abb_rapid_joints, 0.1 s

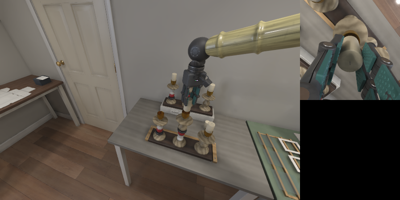R joints 139 28 53 109 -51 -71 37, 650 -52 355, 0 0 -100, -40 92 0, 31. Torso joints 610. Base. Camera 135 20 696, 79 19 -58, 23 -97 0
MoveAbsJ [139.2,27.7,52.8,109.4,-51.2,-70.8,36.8], vmax, fine, tool0;
g_MoveTo 31.0;
Set_torso [610.2];
Set_base [0.0,0.0,0.0];

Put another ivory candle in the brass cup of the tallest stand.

MoveAbsJ [138.9,27.6,52.5,109.6,-51.5,-70.1,36.9], vmax, fine, tool0;
g_MoveTo 21.5;
